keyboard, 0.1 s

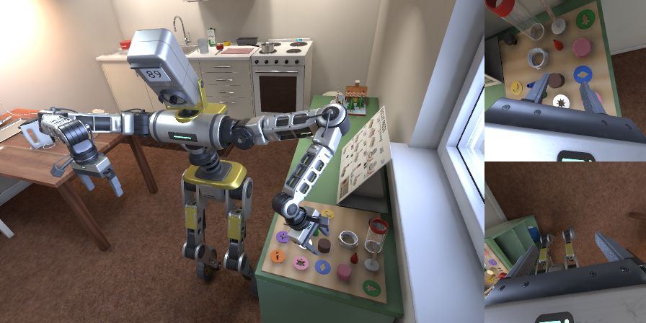R -498 525 632, 0 100 0, -94 0 34, 110. L 177 728 529, 53 85 0, -62 38 -69, 60. Base. Camera 831, -6 59 81, 100 10 0

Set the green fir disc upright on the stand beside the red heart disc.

L> d14 f3 s11 k2 q2
